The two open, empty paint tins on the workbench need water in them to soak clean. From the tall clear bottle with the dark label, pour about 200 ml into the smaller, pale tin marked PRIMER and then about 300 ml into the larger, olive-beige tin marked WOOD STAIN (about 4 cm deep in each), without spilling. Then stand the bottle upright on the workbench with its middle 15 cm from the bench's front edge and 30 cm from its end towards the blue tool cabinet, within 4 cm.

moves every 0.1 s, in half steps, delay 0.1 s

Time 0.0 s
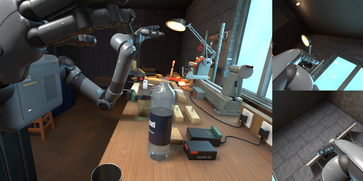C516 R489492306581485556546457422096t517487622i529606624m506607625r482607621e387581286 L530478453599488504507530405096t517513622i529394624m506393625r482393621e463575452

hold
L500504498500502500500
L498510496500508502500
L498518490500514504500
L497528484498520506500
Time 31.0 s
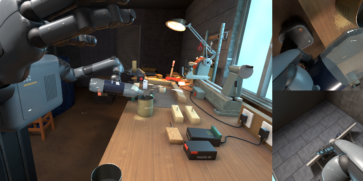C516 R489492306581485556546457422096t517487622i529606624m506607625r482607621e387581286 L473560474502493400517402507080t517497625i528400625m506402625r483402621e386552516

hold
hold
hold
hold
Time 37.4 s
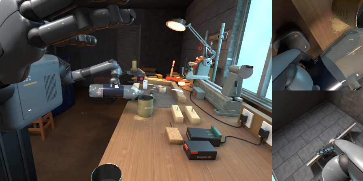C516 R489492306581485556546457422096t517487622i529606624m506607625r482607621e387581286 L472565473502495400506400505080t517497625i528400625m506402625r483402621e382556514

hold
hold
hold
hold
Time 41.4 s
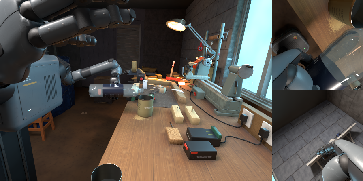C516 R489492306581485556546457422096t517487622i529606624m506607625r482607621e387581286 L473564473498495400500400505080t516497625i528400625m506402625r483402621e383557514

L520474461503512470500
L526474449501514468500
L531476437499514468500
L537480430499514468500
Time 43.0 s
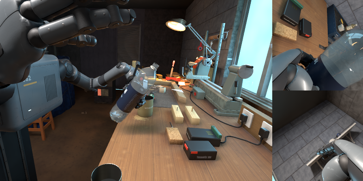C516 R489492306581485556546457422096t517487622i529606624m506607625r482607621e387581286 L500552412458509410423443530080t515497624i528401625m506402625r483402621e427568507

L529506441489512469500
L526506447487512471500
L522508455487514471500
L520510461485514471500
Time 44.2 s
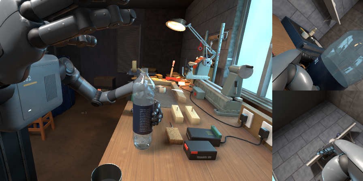C516 R489492306581485556546457422096t517487622i529606624m506607625r482607621e387581286 L511563389442514420419498558080t515498624i528401625m506402625r483402621e442583482

hold
hold
hold
hold
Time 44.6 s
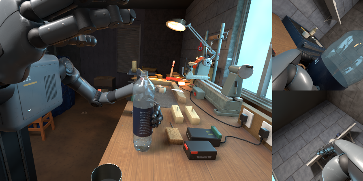C516 R489492306581485556546457422096t517487622i529606624m506607625r482607621e387581286 L511565389442514420419497558079t515498624i528401625m506402625r483402621e442583482

hold
hold
hold
hold
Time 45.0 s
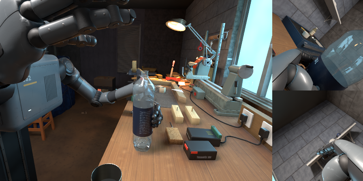C516 R489492306581485556546457422096t517487622i529606624m506607625r482607621e387581286 L511565389442514420419497558079t515498624i528401625m506402625r483402621e442583482

hold
hold
hold
hold
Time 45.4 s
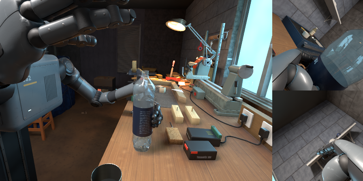C516 R489492306581485556546457422096t517487622i529606624m506607625r482607621e387581286 L511565389442514420419497558079t515498624i528401625m506403625r483402621e442583482

hold
hold
hold
hold
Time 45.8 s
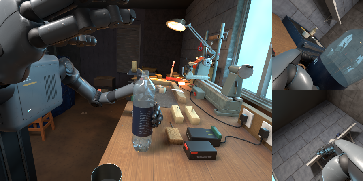C516 R489492306581485556546457422096t517487622i529606624m506607625r482607621e387581286 L511565389442514420419497558079t515498624i528401626m506403625r483402621e442583482

hold
hold
hold
hold
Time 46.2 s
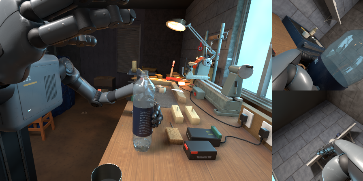C516 R489492306581485556546457422096t517487622i529606624m506607625r482607621e387581286 L511565389442514420419497558079t515498624i528401625m506403625r483402621e442583482

hold
hold
hold
hold
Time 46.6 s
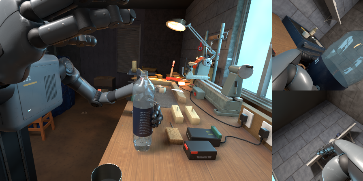C516 R489492306581485556546457422096t517487622i529606624m506607625r482607621e387581286 L511565389442514420419497558079t515498624i528401625m506403625r483402621e442583482

hold
hold
hold
hold
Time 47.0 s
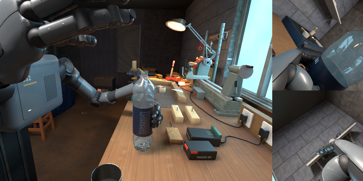C516 R489492306581485556546457422096t517487622i529606624m506607625r482607621e387581286 L511565389442514420419497558079t515498624i528401625m506403625r483402621e442583482

hold
hold
hold
hold
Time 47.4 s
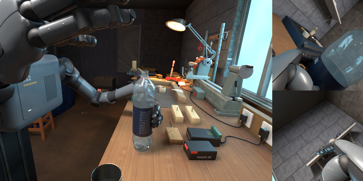C516 R489492306581485556546457422096t517487622i529606624m506607625r482607621e387581286 L511565389442514420419497558079t515498624i528401626m506403625r483402621e442583482

Lt501474499i499513503r500504500
hold
hold
hold
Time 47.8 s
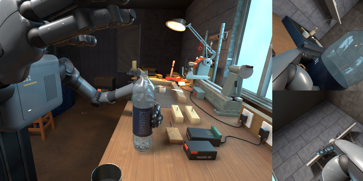C516 R489492306581485556546457422096t517487622i529606624m506607625r482607621e387581286 L511565389442514420419497558080t514498624i528400625m506403625r483403621e442583482

hold
Lt504472499i499513502m500509499r500504501
hold
hold
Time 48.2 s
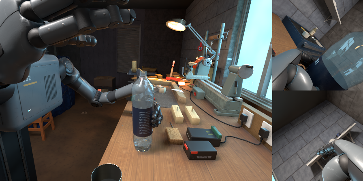C516 R489492306581485556546457422096t517487622i529606624m506607625r482607621e387581286 L511565389442514420419497558080t513499624i528401626m506404625r483403621e442583482

hold
hold
hold
hold
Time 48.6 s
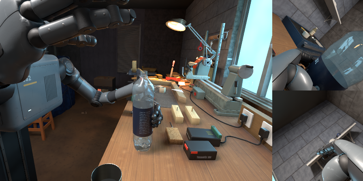C516 R489492306581485556546457422096t517487622i529606624m506607625r482607621e387581286 L511565389442514420419497558079t514498624i528402626m506403624r483403621e442583482

L500500500
L500504502498502502500
L502508502t504472499i500510502m500510500r500503500
L504510502498500504500
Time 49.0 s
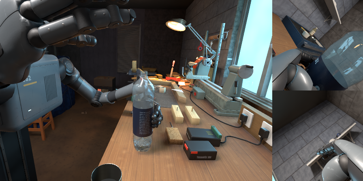C516 R489492306581485556546457422096t517487622i529606624m506607625r482607621e387581286 L511565389442513420419497559079t514498624i528402626m506403624r483403621e442583482

L504508502
L502508502498500504500
L502508502
L504510502
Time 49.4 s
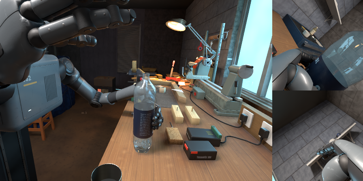C516 R489492306581485556546457422096t517487622i529606624m506607625r482607621e387581286 L512567390441511420419496559079t515498624i528401626m506403624r483403621e442584481

L504510502
L500508500
L498498500t501473499i500512502r500504501
L500498500
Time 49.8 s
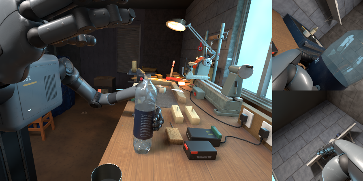C516 R489492306581485556546457422096t517487622i529606624m506607625r482607621e387581286 L513568390441510420419496559079t516498624i528401626m506403624r483403621e442584481

hold
hold
hold
hold
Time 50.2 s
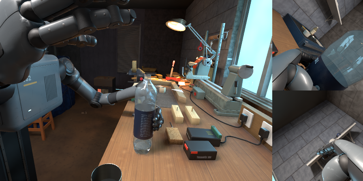C516 R489492306581485556546457422096t517487622i529606624m506607625r482607621e387581286 L513568390441510420419496559079t515498624i528402626m506403624r483403621e442584481

hold
hold
hold
hold
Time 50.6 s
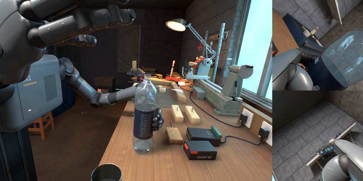C516 R489492306581485556546457422096t517487622i529606624m506607625r482607621e387581286 L513568390441510420419496559079t515498624i528402626m506403624r483403621e442584481

hold
Lt501478500i500508502m500508500r500503500
Lt500492501i500503501m500503500r500501500
Lt500501500i500500501m500499500r500499500
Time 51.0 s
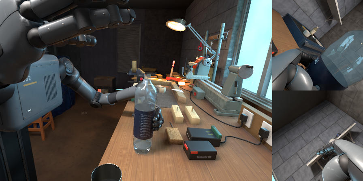C516 R489492306581485556546457422096t517487622i529606624m506607625r482607621e387581286 L513568390441510420419496559079t515498624i528401626m506403624r483403621e442584481

Lt500501500i500500501r500499500
Lt501500500i500501500m500498500r500498500
Lt501500501i500499500m500497500r500497500
Lt501503500i500497499m500495500r500495500
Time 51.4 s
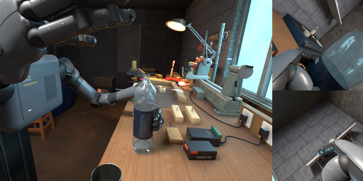C516 R489492306581485556546457422096t517487622i529606624m506607625r482607621e387581286 L513568390441510420419496559086t514502623i529399625m506401624r483401621e442584481

L500500500t502510498i500496499m500492500r500495500
Lt502511497i500496499m500494500r500495500
Lr500496500
Lt501503500
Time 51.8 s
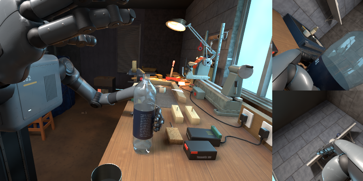C516 R489492306581485556546457422096t517487622i529606624m506607625r482607621e387581286 L513568390441510420419496559096t516511622i529394624m506394625r482395621e442584481

hold
hold
Li500499500
Lt500499500
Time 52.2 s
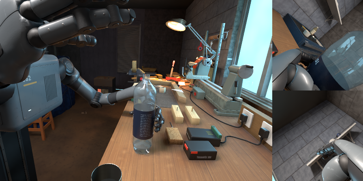C516 R489492306581485556546457422096t517487622i529606624m506607625r482607621e387581286 L513568390441510420419496559096t517514622i529394624m506393625r482393621e442584481

L506496508
L513492519
L522484533
L532476546
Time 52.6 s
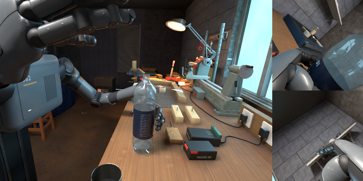C516 R489492306581485556546457422096t517487622i529606624m506607625r482607621e387581286 L514567392441510420419496559096t517513622i529394623m506393625r482393621e443583481

L538464554
L539452558
L538444554
L536438548
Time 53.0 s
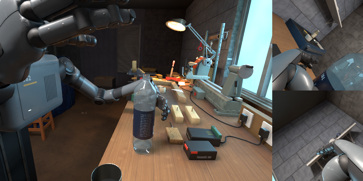C516 R489492306581485556546457422096t517487622i529606624m506607625r482607621e387581286 L522560403441510420419496559096t517513622i529394623m506393625r482393621e448578483

L528442537
L519450529
L513462519
L507474512498500502500
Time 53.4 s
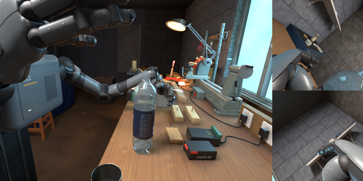C516 R489492306581485556546457422096t517487622i529606624m506607625r482607621e387581286 L529548411441511420419496559096t517513622i529394623m506393625r482393621e454571484

L504486506
L502496502500500500500
hold
hold
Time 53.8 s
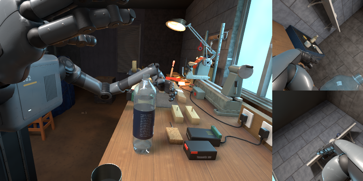C516 R489492306581485556546457422096t517487622i529606624m506607625r482607621e387581286 L530544413441510420419495559096t517513622i529394623m506393625r482393621e455570484

hold
hold
hold
hold
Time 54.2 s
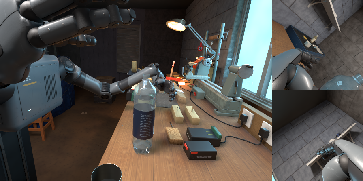C516 R489492306581485556546457422096t517487622i529606624m506607625r482607621e387581286 L530544413441510420419495559096t517513622i529394623m506393625r482393621e455570484

hold
hold
hold
hold
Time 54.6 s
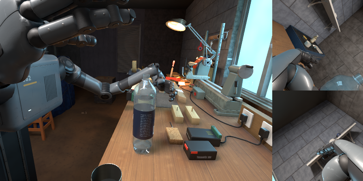C516 R489492306581485556546457422096t517487622i529606624m506607625r482607621e387581286 L530544413441510420419495559096t517513622i529394623m506393625r482393621e455570484

hold
hold
hold
hold
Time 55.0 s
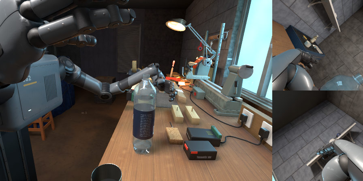C516 R489492306581485556546457422096t517487622i529606624m506607625r482607621e387581286 L530544413441510420419495559096t517513622i529394623m506393625r482393621e455570484

hold
hold
hold
hold
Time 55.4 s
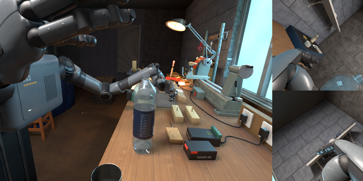C516 R489492306581485556546457422096t517487622i529606624m506607625r482607621e387581286 L530544413441510420419495559096t517513622i529394623m506393625r482393621e455570484

hold
hold
hold
hold
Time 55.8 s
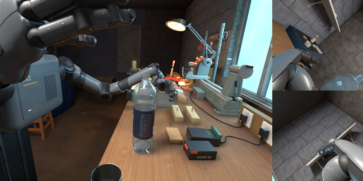C516 R489492306581485556546457422096t517487622i529606624m506607625r482607621e387581286 L530544413441510420419495559096t517513622i529394623m506393625r482393621e455570484

hold
hold
hold
hold
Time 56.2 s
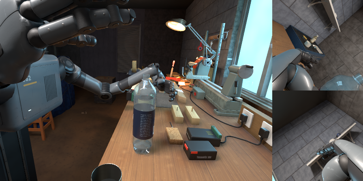C516 R489492306581485556546457422096t517487622i529606624m506607625r482607621e387581286 L530544413441510420419495559096t517513622i529394623m506393625r482393621e455570484

hold
hold
hold
hold
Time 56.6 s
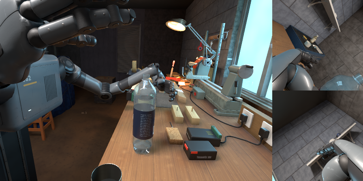C516 R489492306581485556546457422096t517487622i529606624m506607625r482607621e387581286 L530544413441510420419495559096t517513622i529394623m506393625r482393621e455570484

done
